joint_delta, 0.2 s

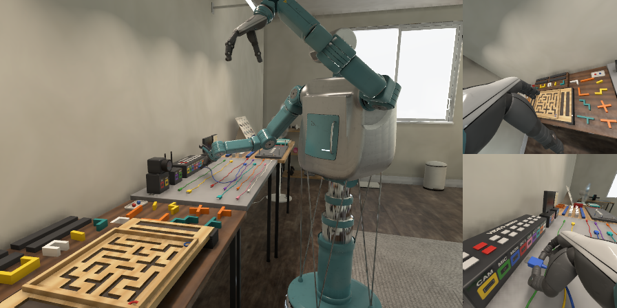R joints 22 34 -8 71 -19 -84 140, 464 -616 44, 47 -41 -78, -60 -80 6, 6, tips 19 31 107, 18 61 108, 6 45 62. L joints 116 11 -55 62 60 -109 42, 559 99 574, 0 0 -100, -100 0 0, 96, tips 15 12 123, 21 -106 124, 4 -106 125. Torso joints 353. Base. Camera 1046 1026 436, -42 -89 -18, -90 43 0

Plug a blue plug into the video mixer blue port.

R527494493449495524502494t502523486i505479485m500500500 B500500500
